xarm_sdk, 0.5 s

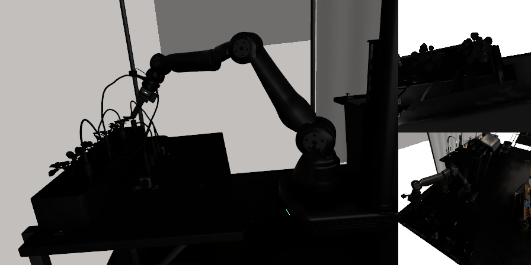R 692 -211 149, 59 7 -80, 12 -99 0, 10. Base. Camera 379 865 348, 6 -96 -27, -99 -3 -11
arm.set_servo_cartesian([692.3, -210.8, 148.8, -180.0, -36.6, 6.9])
arm.set_gripper_position(80)
base.move(0.0, 0.0, 0.0)

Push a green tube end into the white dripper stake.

arm.set_servo_cartesian([690.9, -210.6, 120.8, -179.7, -33.6, 6.7])
arm.set_gripper_position(0)
base.move(-0.1, 0.0, 0.0)
